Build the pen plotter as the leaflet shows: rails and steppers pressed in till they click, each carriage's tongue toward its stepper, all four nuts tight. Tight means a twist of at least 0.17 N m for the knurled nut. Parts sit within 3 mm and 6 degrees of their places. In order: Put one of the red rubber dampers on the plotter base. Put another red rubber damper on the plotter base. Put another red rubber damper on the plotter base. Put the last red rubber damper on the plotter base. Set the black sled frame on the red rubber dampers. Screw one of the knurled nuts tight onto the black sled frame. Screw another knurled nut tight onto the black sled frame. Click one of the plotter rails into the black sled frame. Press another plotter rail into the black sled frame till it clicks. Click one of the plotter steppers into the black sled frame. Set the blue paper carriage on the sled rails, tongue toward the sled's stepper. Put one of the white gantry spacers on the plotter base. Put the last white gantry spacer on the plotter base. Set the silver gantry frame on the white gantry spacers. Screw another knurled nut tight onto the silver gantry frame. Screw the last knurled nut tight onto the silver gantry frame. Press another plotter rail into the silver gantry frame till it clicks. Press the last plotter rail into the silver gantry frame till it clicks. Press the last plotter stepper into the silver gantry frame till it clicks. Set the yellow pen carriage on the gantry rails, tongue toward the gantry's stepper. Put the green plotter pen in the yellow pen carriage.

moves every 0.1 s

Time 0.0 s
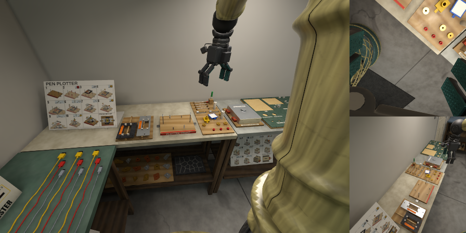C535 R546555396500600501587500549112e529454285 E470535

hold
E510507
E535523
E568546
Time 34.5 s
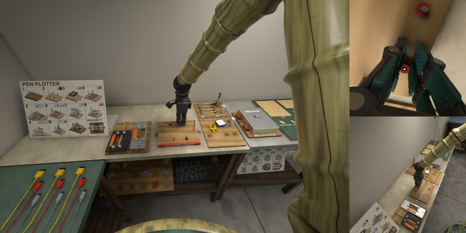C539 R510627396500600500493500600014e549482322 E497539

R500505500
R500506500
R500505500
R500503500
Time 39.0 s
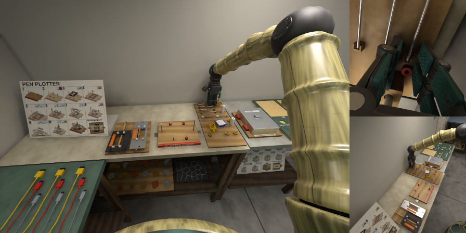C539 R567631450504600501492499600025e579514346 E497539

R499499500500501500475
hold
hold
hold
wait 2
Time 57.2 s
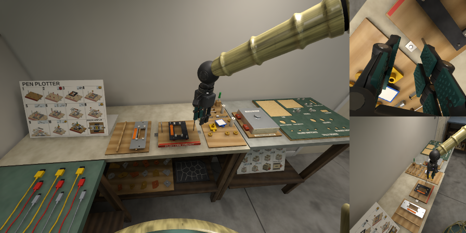C539 R537607377499600501442499581032e612486307 E497539

R541515494499482499500
R527521496500484499500
R511527498500490499500
R502529499
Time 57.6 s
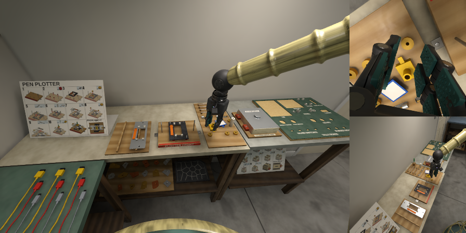C539 R549616375500600500425500566032e623493306 E497539

R500524500
R500517500500500500500
hold
hold
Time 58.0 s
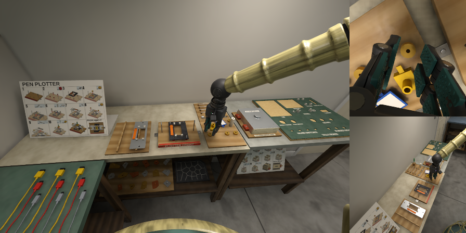C539 R549623375500600500425500566032e621495309 E497539

hold
R500500500
R500502500
R500507500e501505504
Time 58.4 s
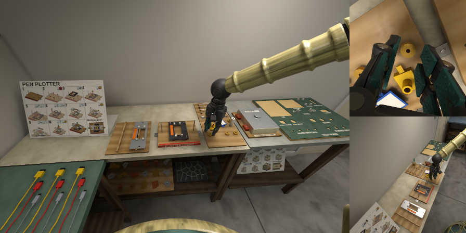C539 R549623375500600500425500566032e621495310 E497539

R499513500
R499515500
R499512500
R499506499
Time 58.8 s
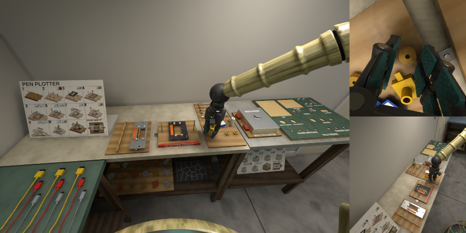C539 R549629375500600500425500566032e620497313 E497539

R500502499
hold
hold
R500500500500500500468
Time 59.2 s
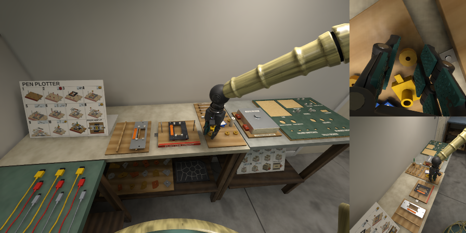C539 R549630375500600500425500566032e620497313 E497539

hold
hold
R499499500
R499499500
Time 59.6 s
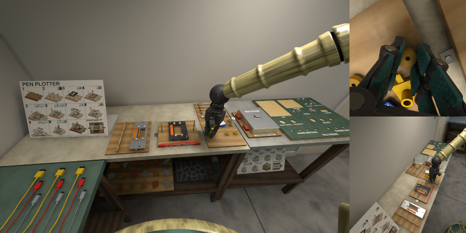C539 R549630375500600500425500566020e620497313 E497539

hold
hold
R500491500
R500481500
R499472499500499500500
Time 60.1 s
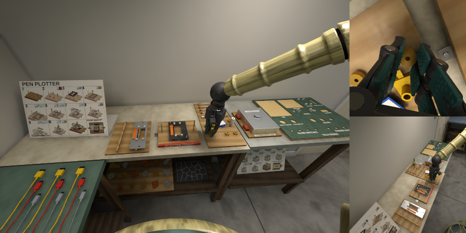C539 R550626375500600500425500566020e621496311 E497539

R498466500500496500500e509494484
R491463503500487500500e508497489
R480464507500477500500e501500499
R462471514500469499500e486503516
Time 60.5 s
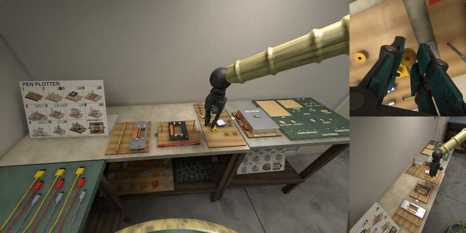C539 R545610377499600501414499550020e623494306 E497539

R447480519499465499500
R445489520499466500500
R450496517500469501500
R451501516501470501500
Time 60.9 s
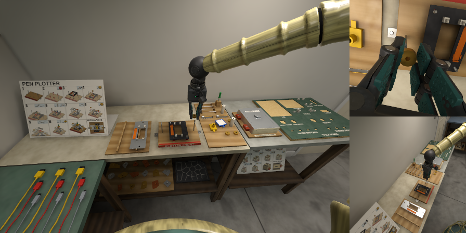C539 R524604384501600500400501503020e611497319 E497539

R448505518501471501500
R446511519500472501500e466520535
R450517518500472501500e467525535
R462525514501476501500
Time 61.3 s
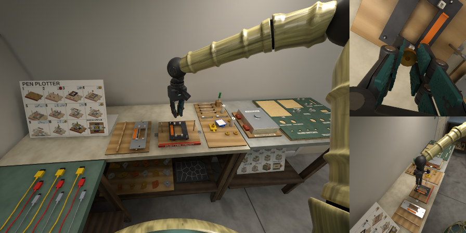C539 R502608392500600500408500460020e596505334 E497539

R475529508501481501500
R486524504501489501500
R495518501500495501500
R499509500
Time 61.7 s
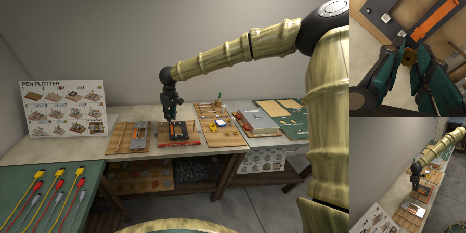C539 R494618395500600500417500444020e590511341 E497539

R500503500500500500500
hold
hold
R500504500
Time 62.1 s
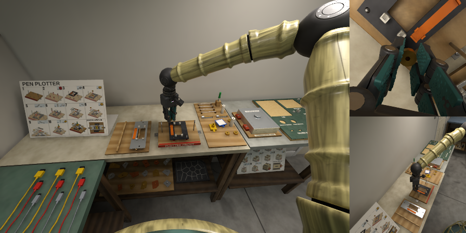C539 R494619395500600500417500444020e590511341 E497539

R500508500
R500510500
R500508500
R500505500
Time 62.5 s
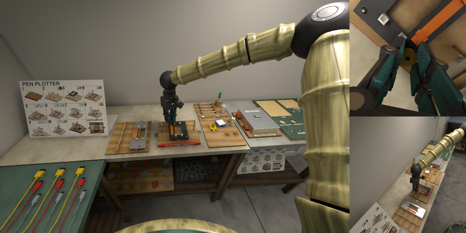C539 R494623395500600500417500444020e589513342 E497539

hold
hold
R500500500501523500500e494492497
R500499500501546500500
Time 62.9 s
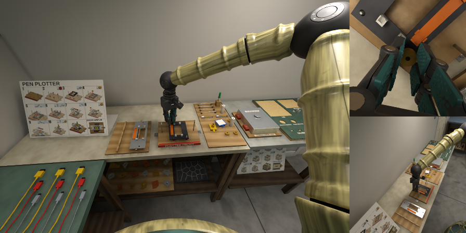C539 R494623395500600500411500455020e588512342 E497539

R500499500500555500500
R500500500500555500500
R500500500500555500500e476476488
R500500500500554499500
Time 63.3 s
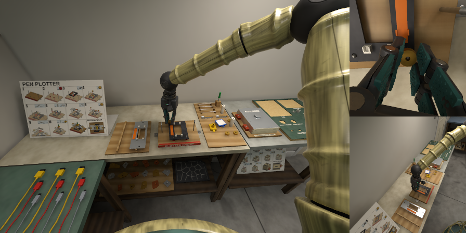C539 R494623395499600500406499535020e579502338 E497539

R500500500500554499500
R500500500500554499500
R500500500500554499500e467479486
R500500500500554499500
